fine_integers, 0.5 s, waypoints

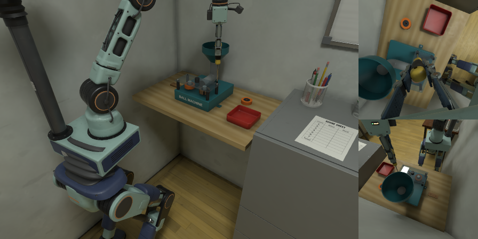R 533 -242 1088, 1 -3 -100, -92 -40 0, 32. Base. Camera -452 -622 1425, 70 43 -57, 50 -86 -2
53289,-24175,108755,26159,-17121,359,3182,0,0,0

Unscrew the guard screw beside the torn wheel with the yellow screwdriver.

53362,-24108,109451,26306,-16867,438,2311,7,-4,0
